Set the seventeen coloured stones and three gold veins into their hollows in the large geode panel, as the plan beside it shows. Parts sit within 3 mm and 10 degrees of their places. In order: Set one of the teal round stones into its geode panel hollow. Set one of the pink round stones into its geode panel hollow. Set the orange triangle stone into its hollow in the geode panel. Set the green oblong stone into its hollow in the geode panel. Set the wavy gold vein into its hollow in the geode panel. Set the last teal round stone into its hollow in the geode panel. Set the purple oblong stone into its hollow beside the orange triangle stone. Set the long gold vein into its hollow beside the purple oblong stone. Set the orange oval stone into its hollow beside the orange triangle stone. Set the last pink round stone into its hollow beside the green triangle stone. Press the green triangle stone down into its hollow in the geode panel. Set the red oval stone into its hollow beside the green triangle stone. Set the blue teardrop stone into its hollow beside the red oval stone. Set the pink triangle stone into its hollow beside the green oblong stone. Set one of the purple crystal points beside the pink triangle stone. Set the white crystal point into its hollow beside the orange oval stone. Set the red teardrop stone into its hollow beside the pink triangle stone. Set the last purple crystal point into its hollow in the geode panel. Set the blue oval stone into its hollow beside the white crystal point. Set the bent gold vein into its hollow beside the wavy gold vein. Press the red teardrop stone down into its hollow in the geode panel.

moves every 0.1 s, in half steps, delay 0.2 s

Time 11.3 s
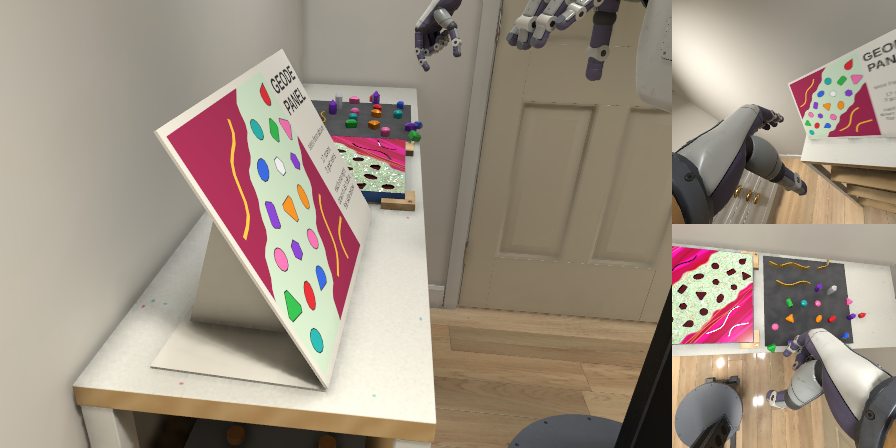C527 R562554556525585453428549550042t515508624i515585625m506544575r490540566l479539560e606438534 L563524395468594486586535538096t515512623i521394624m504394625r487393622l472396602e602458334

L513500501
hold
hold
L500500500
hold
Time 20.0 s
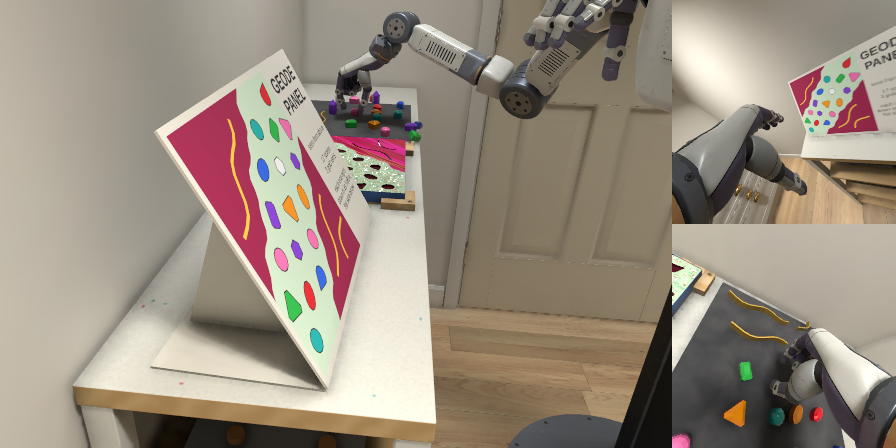C527 R516590589497600501409497542018t515524625i515569626m506544574r490540566l478539560e607566540 L567524395468594487586535537096t515512623i521394624m504394625r487393622l472396602e603457334

R501484499
R504474498
R513470501500496500500
R530476503500488500500
R547488506500482500500
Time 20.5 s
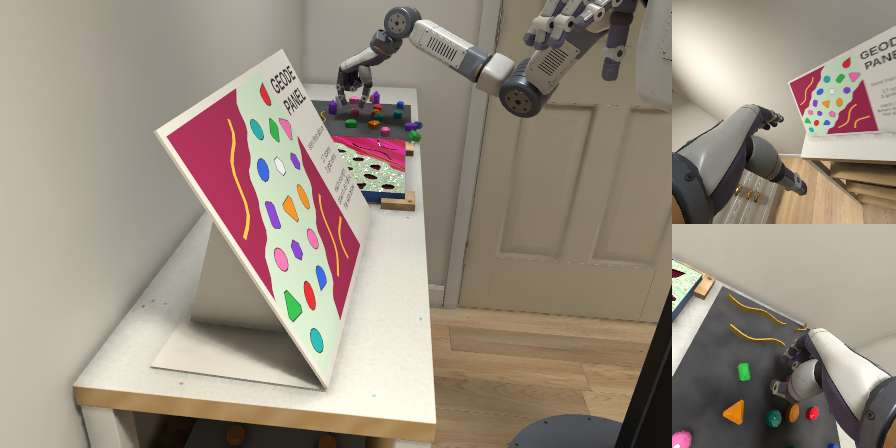C527 R516587589497600501409496542018t515524625i515569626m506544574r490540566l478539560e607566541 L567524395468594487586534537096t515512623i521394624m504394625r487393622l472396602e603457334

R555504506500480500500
R551510504500482500500
R534520502500488500500
R516528501
R503526500
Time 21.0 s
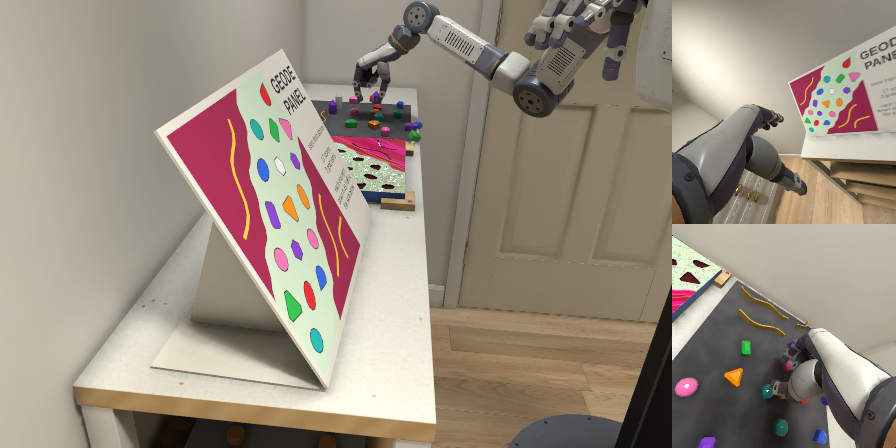C527 R526585590496600502404496529018t515524625i515569626m506544574r490540566l478539560e615566541 L567524395468594487586535537096t515512623i521394624m504394625r487393622l472396602e603457334

R500518500
hold
hold
R500500500
hold
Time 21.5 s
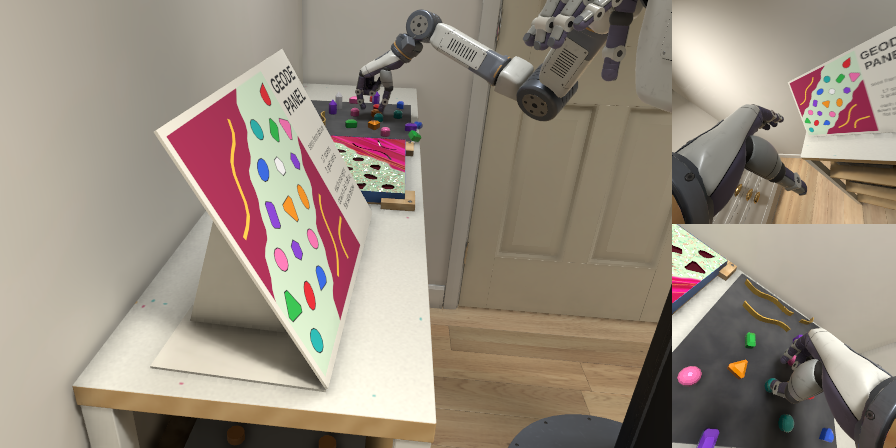C527 R528589590496600501404496527018t515524625i515569626m506544574r490540566l478539560e617567540 L567524395468594487586534537096t515512623i521394624m504394625r487393622l472396602e603457334

hold
R500492500
R500482500
R503470500500502500500
R508470500499508499500
R517482500500516500500
R521498501500520500500
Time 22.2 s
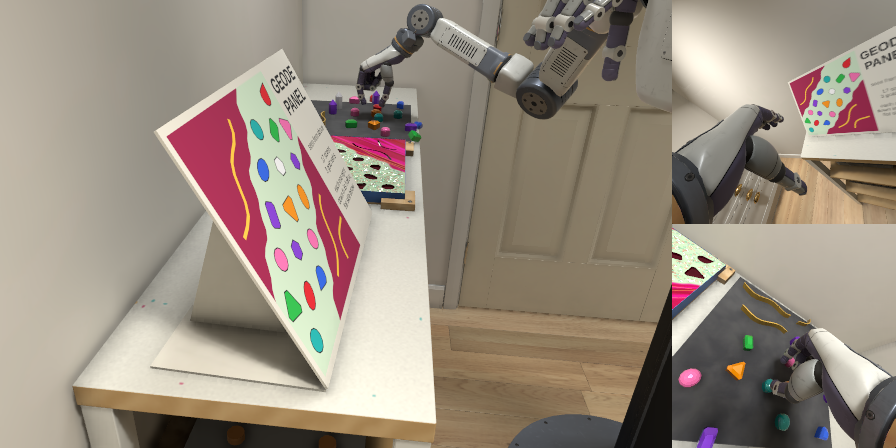C527 R529585590496600501404496528018t515524625i515569626m506544574r490540566l478539560e617566541 L567524395468594487586535537096t515512623i521394624m504394625r487393622l472396602e603457334

R518518501500516500500
R510526501500508500500
R504528498
R500520500
R500510500
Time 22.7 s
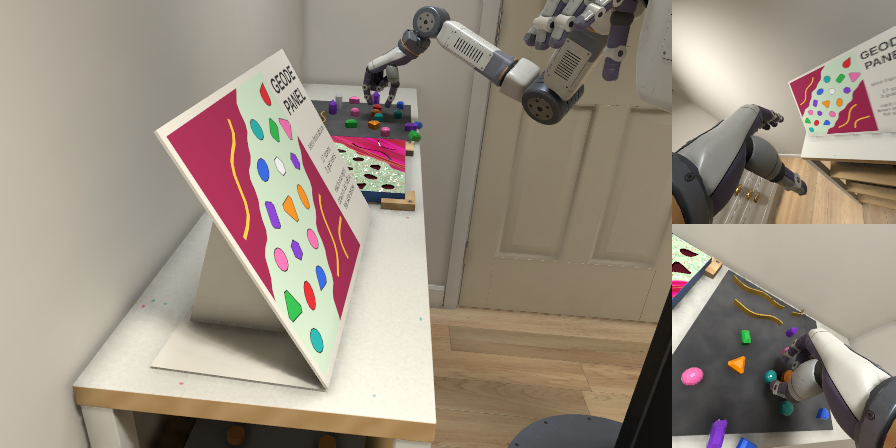C527 R532587590497600501408496539018t515524625i515569626m506544574r490540566l478539560e619569538 L567524395468594487586535537096t515512623i521394624m504394625r487393622l472396602e603457334

hold
hold
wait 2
R500502500500494500500
R500504500500484500500
R501506501500478500500
